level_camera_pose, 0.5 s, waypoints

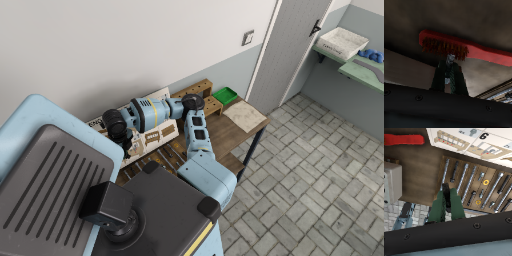R -235 806 520, 0 100 0, 40 0 92, 10. L -425 949 392, 27 95 -18, 57 -1 82, 10. Base. Camera 1002, 5 76 65, 100 -7 0
R441702380500600500540500592010 L394737348527595482557499582010 B500500500

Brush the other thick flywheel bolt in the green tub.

R441701380500600500540500592000 L392738346527595483557498582000
